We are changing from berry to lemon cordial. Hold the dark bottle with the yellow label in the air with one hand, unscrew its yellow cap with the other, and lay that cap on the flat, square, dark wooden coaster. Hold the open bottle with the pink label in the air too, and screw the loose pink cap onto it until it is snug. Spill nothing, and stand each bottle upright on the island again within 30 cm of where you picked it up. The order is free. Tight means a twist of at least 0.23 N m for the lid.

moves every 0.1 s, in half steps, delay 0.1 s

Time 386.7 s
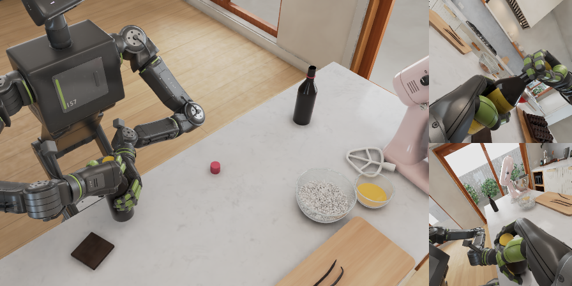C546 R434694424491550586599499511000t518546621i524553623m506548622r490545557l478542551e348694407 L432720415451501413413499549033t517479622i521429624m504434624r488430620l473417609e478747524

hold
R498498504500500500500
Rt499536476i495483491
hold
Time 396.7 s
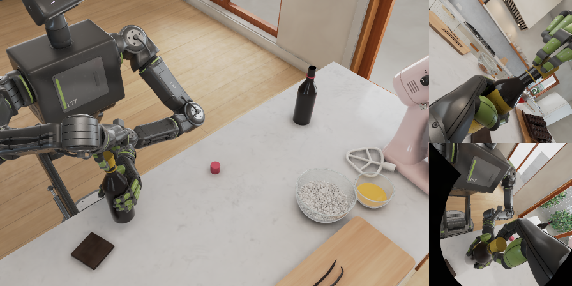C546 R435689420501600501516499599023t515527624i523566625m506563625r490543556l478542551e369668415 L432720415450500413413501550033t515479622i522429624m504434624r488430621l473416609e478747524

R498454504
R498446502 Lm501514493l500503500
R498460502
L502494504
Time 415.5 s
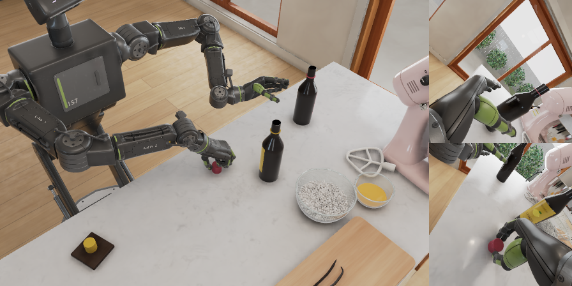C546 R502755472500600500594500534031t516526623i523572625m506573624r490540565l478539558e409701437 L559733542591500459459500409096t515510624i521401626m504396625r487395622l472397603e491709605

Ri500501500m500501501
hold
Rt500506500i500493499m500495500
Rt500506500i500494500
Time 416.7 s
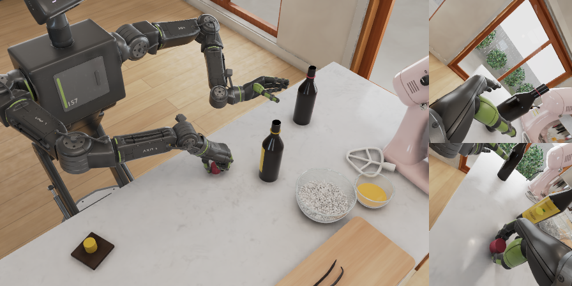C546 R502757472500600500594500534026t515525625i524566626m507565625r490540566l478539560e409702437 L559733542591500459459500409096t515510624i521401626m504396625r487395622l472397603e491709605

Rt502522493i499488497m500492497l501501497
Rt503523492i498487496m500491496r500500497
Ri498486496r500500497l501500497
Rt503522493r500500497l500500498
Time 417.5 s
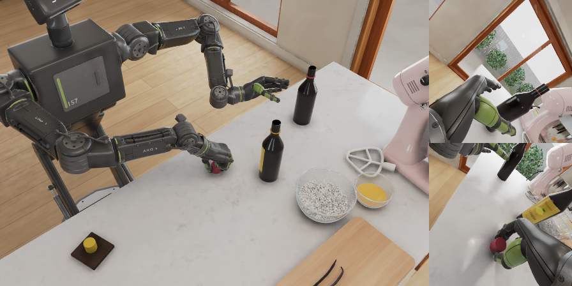C546 R502757472500600500594500534023t514527624i525566626m506564625r490541559l479540554e409702437 L560733542591500459459500409091t515507624i521403627m504399625r487397622l472399604e491709605

R498498500 L550502484r500503500
L560502479t500494500i500502498m500506500r500508500l500504502
Rr500501499l500501499 L562502479t500486500i500503498m500512500r500511500l500505503
L556500481i500492497m500512500r500511500l500496498
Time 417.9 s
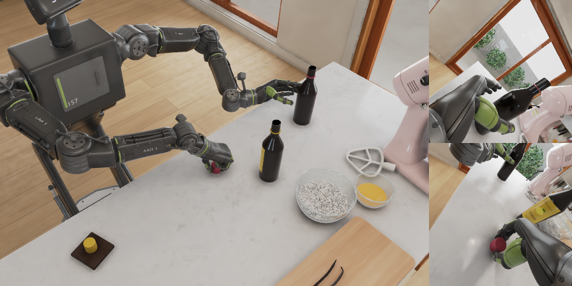C546 R502757472500600500594500534023t515527624i525566626m506564624r490541557l478541552e409702438 L572734538591500459459500409081t515501624i521406627m504405625r487404622l472403606e491718601

L546500483t500492501i500498500m500502500r500504500l500499500
Ri497485496r499501499 L536498484t501476498i500514501m500506500r500504500l500502501
L527496487t503458491i500529500m500511499l500502501
L521496492500498500500t505448482i500531497m500516498l500502501
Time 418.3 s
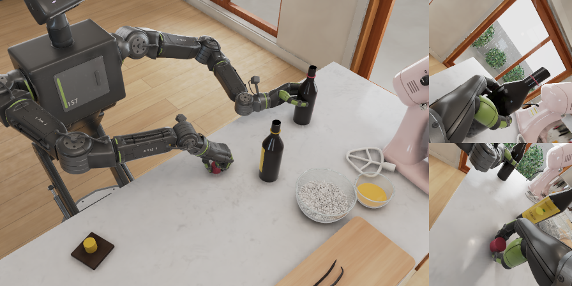C546 R502757472500600500594500534023t515527624i524566626m506564624r490542556l478542551e409702438 L583734534591499459459500409057t516484624i521412626m504413625r488412622l472404607e492725595

Rt503523493i497485495 Lt503462487i500520498m500513497r500507499l500502501
Rt504524492i497484495 L502498500t502466490i499520498m500515498r500505499
Rt504525492m500491497 L498498500t501474494i499516499m500512499
Lt502462487i500522497m500516497r500506500l500502501
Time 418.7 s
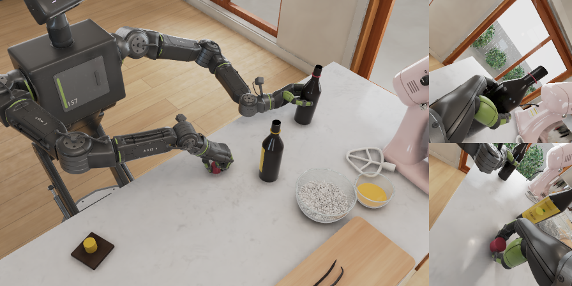C546 R502757472500600500594500534023t515527624i523566626m506564624r489543556l478542551e409702438 L585734533592500460460500408053t516483624i521414626m504415625r487415621l472406608e493727592

Rt503526491i498484494m500490496 Lt504452480i500527496m501519497r501508500l500503501
Ri498483494 Lt504451478i500528495m501519496
Rt503527491 L498496500t504448476i499531494m500522495l500505501
hold
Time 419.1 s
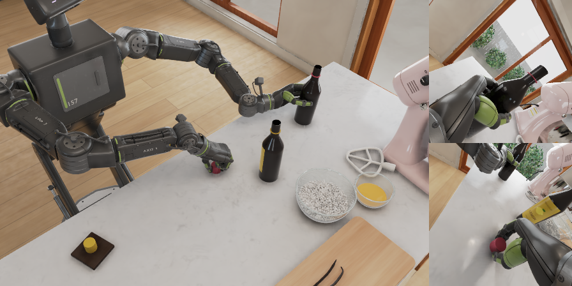C546 R502757472500600500594500534023t515527624i524566626m507564625r489543556l478542551e409702438 L585735533592500460460500408052t517483624i521415625m504416625r488416622l472410609e493727592

L498496500500500500500l500504501
hold
Ll501503501
hold
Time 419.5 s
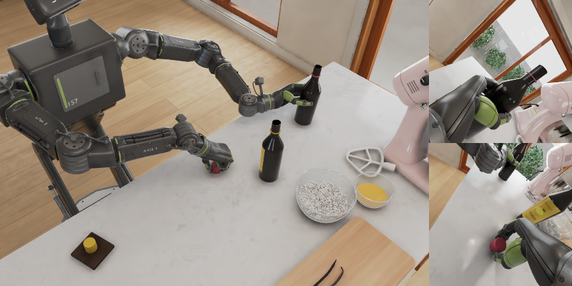C546 R502757472500600500594500534023t515527624i524566626m507564625r489543556l478542551e409702438 L585734533592500460460500408052t517483624i520415625m503416625r488416622l472414610e493727592

Lr500508499l500501500
hold
L498498502
hold
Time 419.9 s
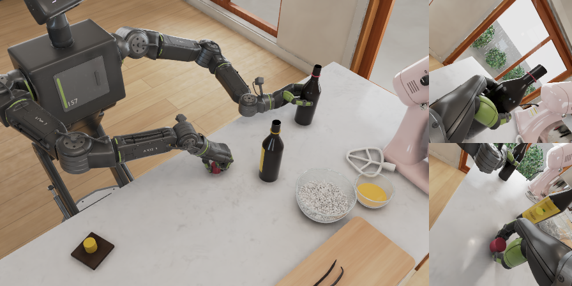C546 R502757472500600500594500534023t515527624i524566626m507564625r489543556l478542551e409702438 L585734533592500460460500408052t517483624i520415625m503416625r487416622l472414610e493727592

L496498502
L496498502t502448476m502522495
hold
R496494500 L498496500
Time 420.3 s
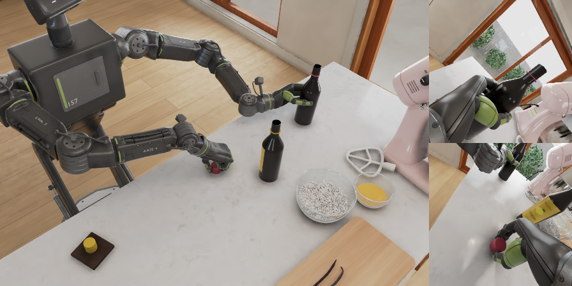C546 R502757472500600500594500534023t515527624i524566626m507564625r489543556l478542551e409702438 L585734533592500460460500408052t517483624i520415625m504416625r487416622l472414610e493727592

R496476500 L498480500
R498452500 L498460500e509478505
R496428500 L494434501
R492414497500498500500t505527490 L485422494500504498500
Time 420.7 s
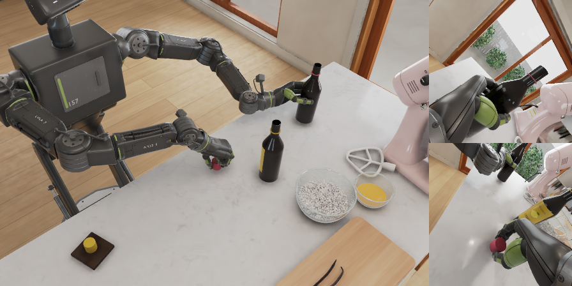C546 R503750472500600500594500534023t515527624i524566626m507564625r489543556l478542551e408699437 L585730533592500460460500408052t514483624i520416625m504416625r487416622l472413610e494725593

R479408488500494500500e493454491 L461432474500512500500e503484506
R467410480500490500500e482456482 L437454457500518500500e500476516
R452420465500484500500e470468469 L421478445500524500500e500478514
R438428455500480500500t504530489i497481493m499489495e459478460 L419488441500526498500e497490510
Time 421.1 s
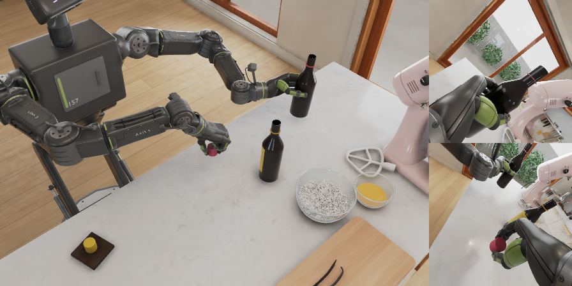C546 R498731469500600500592500540023t516527624i524566626m507564625r489543556l478542551e406690434 L575719526587500451451500413052t514483624i520416625m504416625r487416622l472413609e494719596

R430432450502478500500e453482457 L416494437500526500500e497502506
R428434450502476500500 L414494437500526500500e500504498
R430434448500474500500 L414494439500528498500
R430434450500474502500 L416494439500528498500
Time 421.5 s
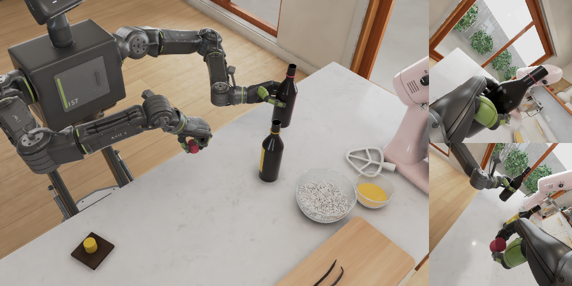C546 R484717458501600500584499555023t515527624i523566626m506564624r489543556l478542551e394685424 L557719512576500435435500424052t514483624i520416625m504416625r487416622l472413609e494719597

R430434450500476502500 L416496439500526500500
R430434450500476500500 L416496439500526500500
R430436448500476500500e464478484 L418494439500528500500
R430436448500476502500e469474490 L416496437500528500500
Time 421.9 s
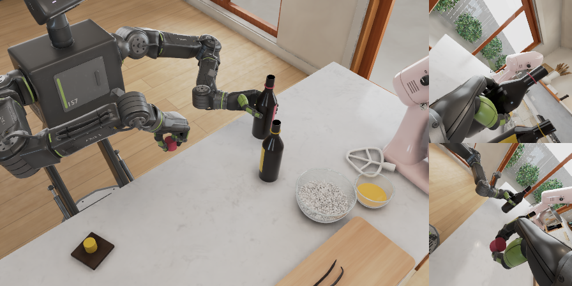C546 R469702447501600500572499570023t515527624i523566626m506564624r489543556l478542551e385682418 L539719498561500421421500439052t514483624i520416625m504416625r487416622l472413609e493724595

R430434448500476502500e475474493 L416494437500526500500
R430434450500476500500 L416496439500526500500
R430434450500476500500 L416494439500528500500
R430436448500476502500 L416496439500528500500
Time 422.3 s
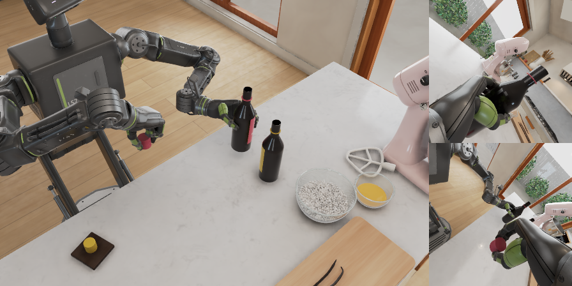C546 R454688435501600500558499581023t515527624i523566626m506564624r489543556l478542551e377677415 L520719484544500410410500456052t514483624i520416625m504416625r487416622l472413609e492732588

R430434448498476502500 L416496437500528500500e496534452
R432438450498476500500 L416496437502526500500e496532448
R439460457500478500500 L416494437500526500500e494532446
R450484468500484502500e484482500 L416494435500528500500t507447476m500522495r501508499l499502500
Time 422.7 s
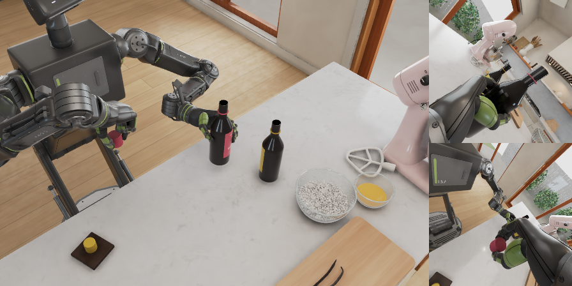C546 R439675424501600500542499591023t515527624i523566626m506564624r489543556l478542551e374670416 L502719470525500403403500475052t514483624i520416625m504416625r487416622l472413609e491741578

R472510481500492502500e481492496 L418498437502528500500
R489520495e487504493 L418496437500528500500
R496518502 L416496437500528500500
R498506502t503530489m500489496 L416496437500526500500
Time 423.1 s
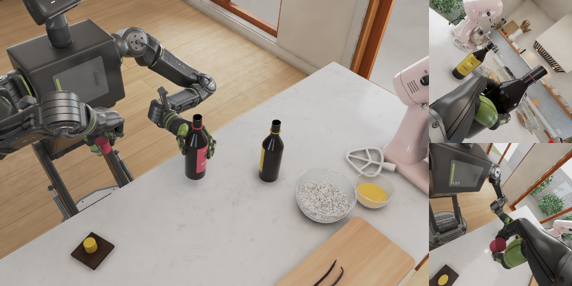C546 R434678420500600500537499593023t515527624i523566626m506564624r489543556l478542551e370669415 L483719455504500400400500496052t514483624i520416625m503416625r487416621l471414609e488747565

L416496439500526500500
L416496437500526500500
L418496439502526500500l501502500
L418496437502528500500
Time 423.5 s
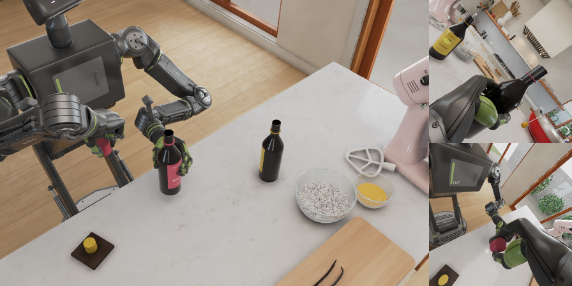C546 R435678420500600500537500593022t514527624i523566626m506564625r489543556l478542551e370670414 L465719441485500401401500515052t514483624i520416625m503416625r487416621l471414609e484751551

L420496437500528498500
L418498437500528500500l500503501e486494435
L420496439500526500500e486490435
L423496441500526500500e483488438
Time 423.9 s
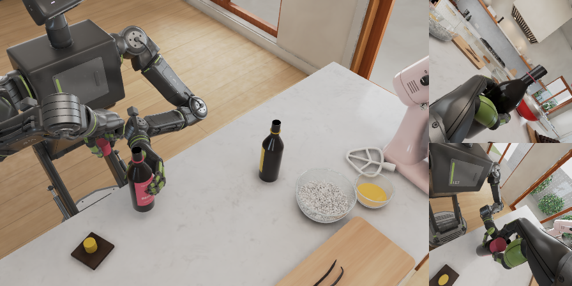C546 R434678420500600500537500593022t514527624i523566626m506564625r489543556l478542551e370670414 L446719426465500406406500535052t515483624i520416625m503416625r487416621l471414609e480752537

L434496449500522500500e484488448
L449496462502516500500l500501500
L474494481502508500500
hold
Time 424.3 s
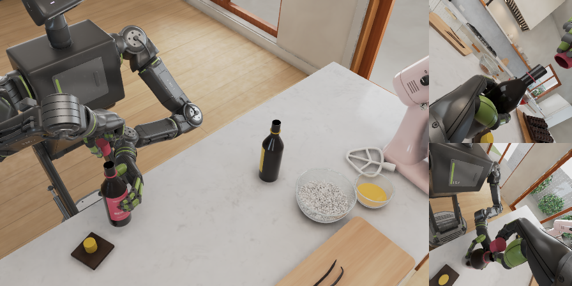C546 R434678420500600501537499593022t514527624i523566626m506564625r489543556l478542551e370670414 L432719415451500413413500549052t515483624i520416625m503416625r487416621l471414609e476750525

L503496506500500500500
L503496506
hold
hold
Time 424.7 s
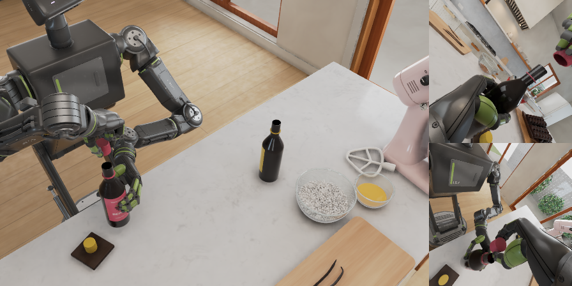C546 R434678420500600500537499593022t514527624i523566626m506564625r489543556l478542551e370670414 L432719416451500413413500549052t515483624i520416625m503416625r487416621l471414609e476750525

hold
hold
R501498506
R501498508 L503496506
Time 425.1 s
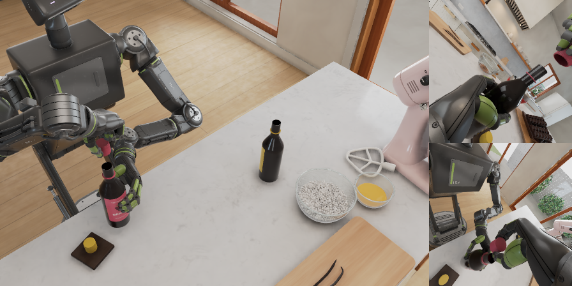C546 R434678420500600501537499593022t514527624i523566626m506564625r489543556l478542551e370670414 L432719415451500413413500549052t515483624i520416625m503416625r487416621l471414609e476750525

R501498508
hold
hold
R500502498 L498494502
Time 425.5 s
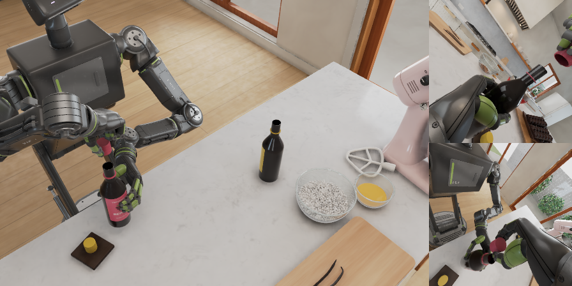C546 R435678421500600501537499593022t514527624i523566626m506564625r489543556l478542551e370670414 L432720416451500413413500549052t515483624i520416625m503416625r487416621l471414609e476750525

R503506492 L500494500498500498500
R504510485 L500496498496500498500
R504510481 L502498498496500498500
R504510483 L500496500496500498500
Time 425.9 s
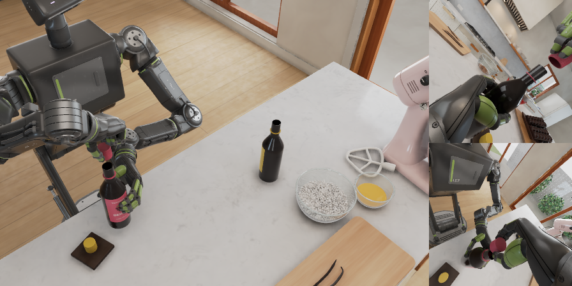C546 R435680417500600501537499593022t514527624i523566626m506564625r489543556l478542551e370670414 L432720415451499413413501549052t515483624i520416625m503416625r487416621l471414609e476750525

R503508490 L500494500
hold
R500498502498500500500
hold
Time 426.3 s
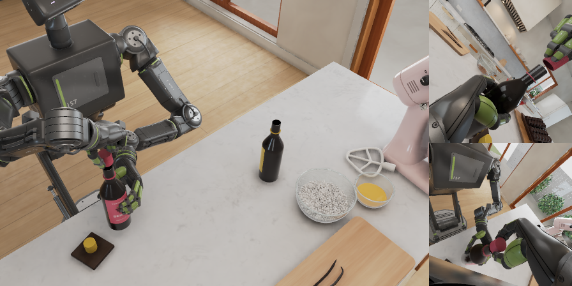C546 R436682415500600501537499593022t514527624i523566626m506564625r489543556l478542551e372671414 L433720414451498413413503549052t515483624i520416625m503416625r487416621l471414609e475750525

hold
R503502510489500511500e513484511
R508508515476500521500e522466520
R508508517472500519500e516466520 Lt505448476i501530495m502522495l501502500
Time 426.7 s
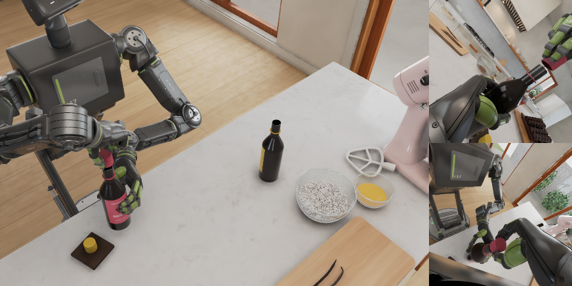C546 R436683415494600495537507593022t514527624i523566626m506564625r489543556l478542551e373670415 L432719414451498413413503549052t515483624i520416625m503416625r487416621l471414609e475750525

R506508513475500513500e506474515
R501510508485500506500e499486506
R496510502e496498498
R494508497e496504496
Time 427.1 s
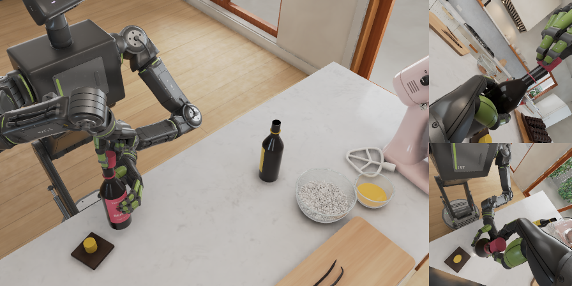C546 R437685416486597480535524590022t514527624i523566625m506564625r489543556l478542551e374664418 L433719415451498413413503549052t514483624i520416625m504416625r487416621l472414609e475750525

R495504493502500498500e500502498
R495502493511500495500
R496500496521500492500 L501492506498502498500
R498504496525500489500
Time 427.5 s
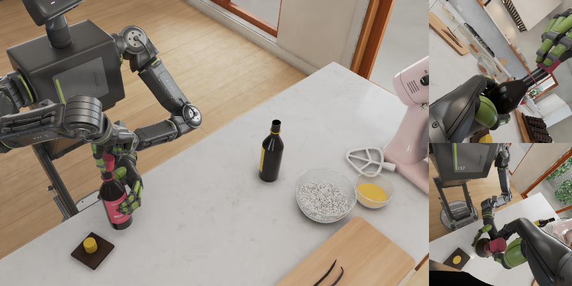C546 R436686415489598486536517592022t514528624i523566625m506564625r489543556l478542551e372664417 L433720414451498413413502549052t514483624i520416626m504416625r487416621l472414609e475751525

R498506498523500491500 L498492504498500500500
R498508500515500494500
R498510502
R498510504
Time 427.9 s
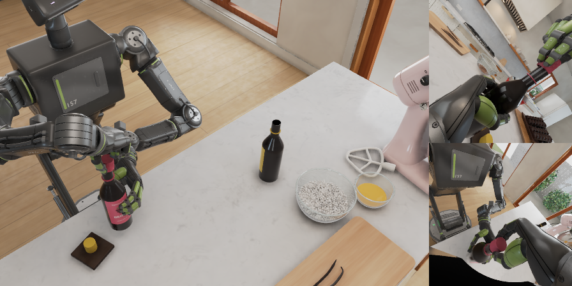C546 R436686414494600500537502593022t515528624i523566625m506564625r489543556l478542551e371669415 L433720414451498413413502549052t513483624i520416625m504416625r487416621l471414609e475751525

Lt508447476l500504501
L500488504i500530494m501521496l501505501
hold
R500506502
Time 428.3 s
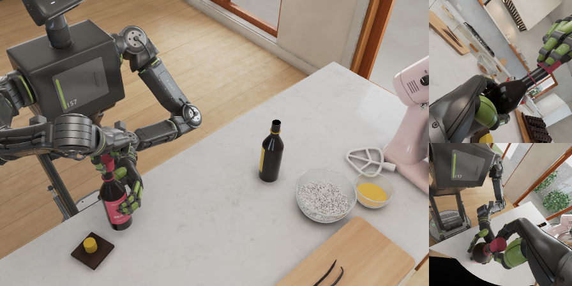C546 R436686415495600499537502593022t515528624i523566625m506564625r489543556l478542551e371669415 L433720414451498413413502549052t513483624i519416625m503416625r487416621l471414609e475751525

R500496502
R500484504
R498478504
R498476504
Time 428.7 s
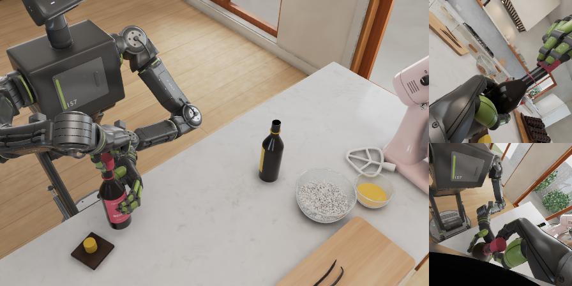C546 R436684414494600500537503593022t515528624i523566625m506564625r489543556l478542551e372668416 L433719414451497413413503549052t515483624i519416625m503417625r487416621l471415609e475750525

R501482506
Rt505529489i498480493
hold
Lt505447477
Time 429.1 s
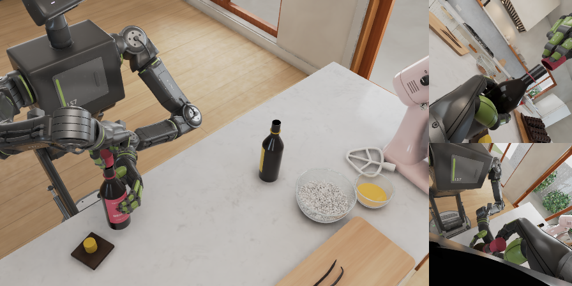C546 R436682414494600500537502593022t515527624i524566625m506564625r489543556l478542551e374666417 L433719414451497413413503549052t515483624i519416625m503417625r487416621l471415609e475751525

R499498506498500500500
R501500512489500505500
R504500518477500509500
R504504520473500509500
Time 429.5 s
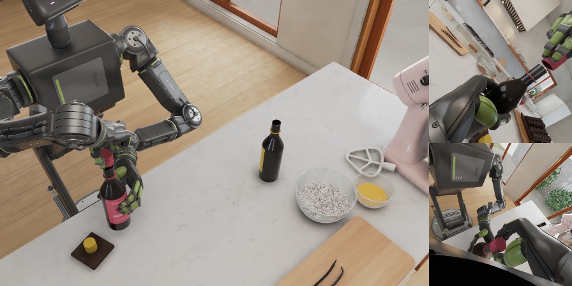C546 R437682415492599494536509593022t515527624i525566625m507564625r489543556l478542551e374666417 L433720414451497413413503549052t515483624i519416625m503417625r487416621l471415609e475751525

R502508516475500509500e501484508
R501512508485500506500e500490504 Lt504447477l502503500
R498510504
R496508496
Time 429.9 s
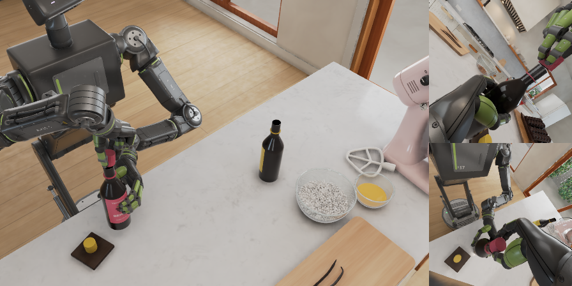C546 R437684417487597479535524590022t515527624i525566625m507564625r489543556l478542551e374663419 L433719415451497413413503549052t515483624i519416625m503417625r487416621l472415609e475751525

R495502493502500500500
R495500495511500495500
R496500498521500492500t506530489
R496502498525500489500
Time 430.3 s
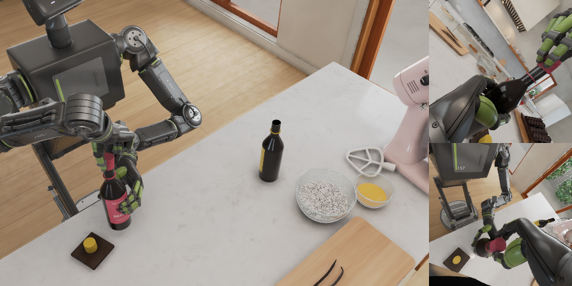C546 R437685415489598485536518592022t515527624i525566625m507564625r489543556l478542551e373664417 L433720414451497413413503549052t514483624i519416625m503417625r487416621l472415609e475750525

R496504498523500491500
R498504500513500494500
R500504504
R501500506500500500500 Lt504447477l501504501
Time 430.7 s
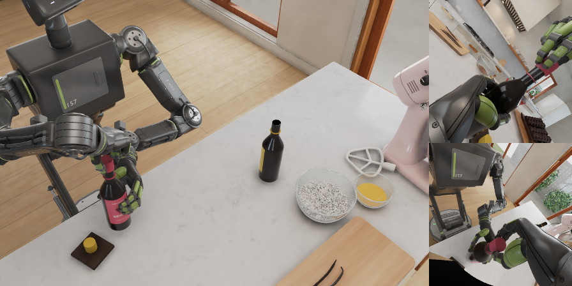C546 R436687415494600499537503593022t516527624i525566625m506563625r489543556l478542551e371669415 L433720414451497413413503549052t514483624i519416625m503417625r487416621l472415609e475750525

hold
hold
R498498504i496479492
hold
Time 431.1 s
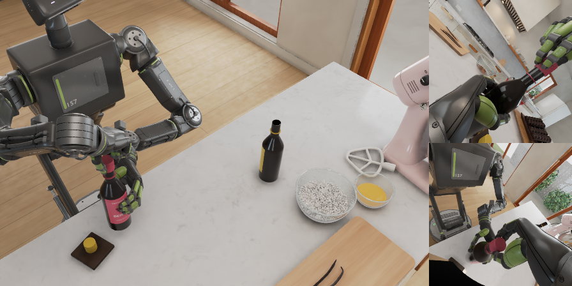C546 R436687415494600499537504593022t516527624i525566625m506563625r489543556l478542551e371669415 L433720414451497413413503549052t514483624i519416625m503417625r487416621l472415609e475750525

R498506504
R498514504
R498516504
R498514502500508500500
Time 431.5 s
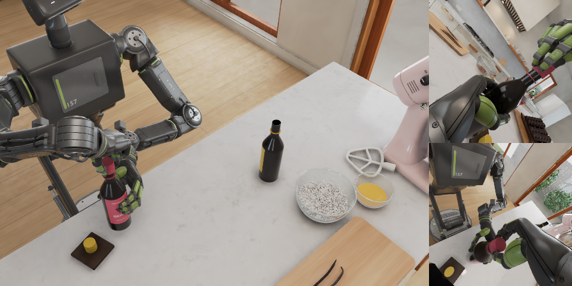C546 R436689415494600499537504593022t516527624i525566625m506563625r489543556l478542551e371670414 L433720414451497413413503549052t514483624i519416625m503417625r487416621l472415609e475751525

R498508502498544500500e452502487
R496502502498582498500e415500480
R492498503496602498500
R494498503496606498500e411486494
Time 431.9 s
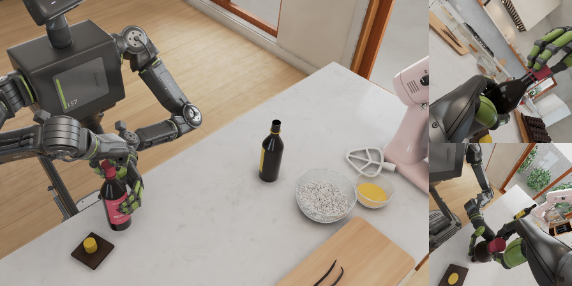C546 R436691415494600500571504570022t516527624i525566625m506563625r489543556l478542551e360671411 L433720414451497413413503549052t513483624i519416625m503417625r487416621l471415609e475751525

R496500502496606498500
R498500504496604500500
R498500504498604500500e460458519
R496500504498606498500
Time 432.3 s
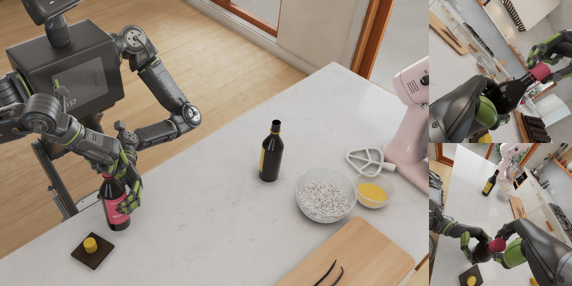C546 R435691414495600501600505499022t515527624i525565625m506563625r489543556l478542551e344667412 L432720414451497413413503549052t513483624i519416625m503417625r487416621l471415609e475751525

R495500505496606500500
R497500506496604500500
R499500506496604500500e546440531
R499500506496606502500
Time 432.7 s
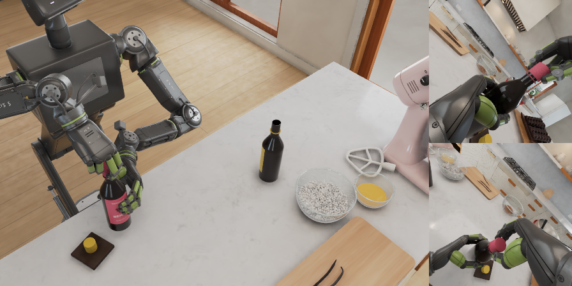C546 R435691415499600502570502428022t515527624i525565625m506563625r489543556l478542551e342656417 L433720414451497413413503549052t513483624i519416625m503417625r487416621l471415609e475751525

R499500506496606502500e577448539
R499502506496604502500
R499500506498606500500e590466546
R499500508498606500500e592460562
